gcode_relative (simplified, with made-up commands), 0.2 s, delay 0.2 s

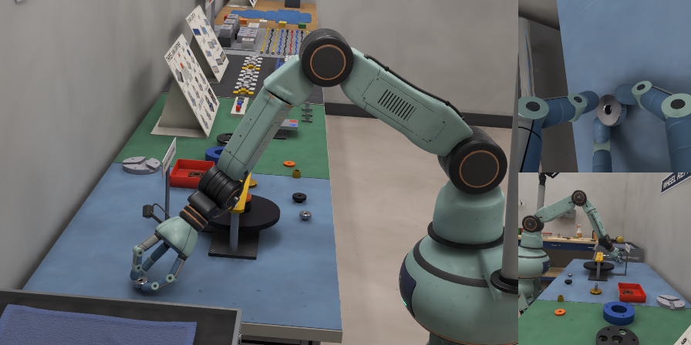R 643 154 886, 58 45 -68, -54 -42 -73, 23, tips 0 -15 143, 20 8 145, -20 8 145. Base. Camera 350 1487 1648, 5 -93 -36, -100 -7 6

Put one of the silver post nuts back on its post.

G91 G1 X0.0 Y0.0 Z-0.9 A0.0 B0.0 C0.0 S8.0
